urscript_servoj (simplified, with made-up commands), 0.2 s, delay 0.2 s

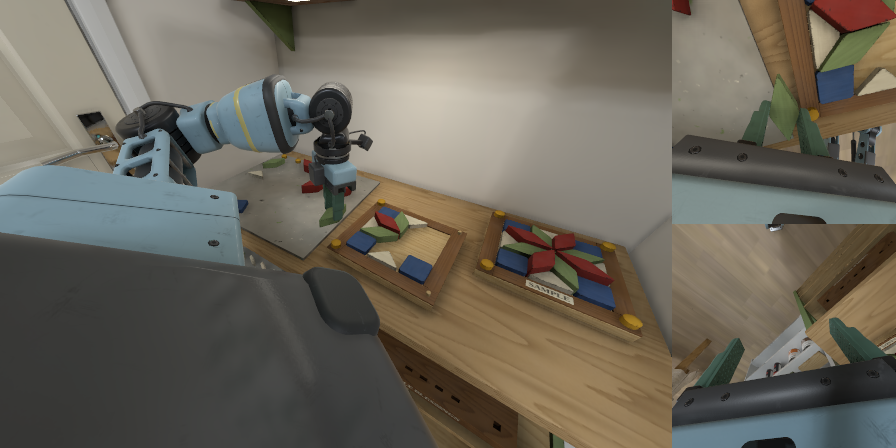R joints 158 35 -86 108 -56 102 -102, 412 -132 1062, 0 0 -100, 0 100 0, 110. L joints 101 102 -53 126 -78 98 30, 332 474 905, 1 1 -100, 6 -100 0, 35. Torso joints 291. Base. Head 68 39. Camera 181 80 1203, 29 72 -63, 93 -37 0
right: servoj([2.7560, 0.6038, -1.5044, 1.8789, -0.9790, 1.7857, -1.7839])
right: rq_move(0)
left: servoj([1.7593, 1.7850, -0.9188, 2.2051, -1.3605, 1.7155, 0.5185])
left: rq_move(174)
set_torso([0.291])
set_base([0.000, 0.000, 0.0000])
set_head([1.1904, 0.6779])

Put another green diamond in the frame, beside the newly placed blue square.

right: servoj([2.7558, 0.6049, -1.5041, 1.8798, -0.9786, 1.7854, -1.7839])
left: servoj([1.7765, 1.3878, -0.8416, 2.1648, -1.4374, 1.8853, 1.0843])
left: rq_move(197)
set_base([0.000, 0.000, -0.0003])
set_head([1.1878, 0.6773])
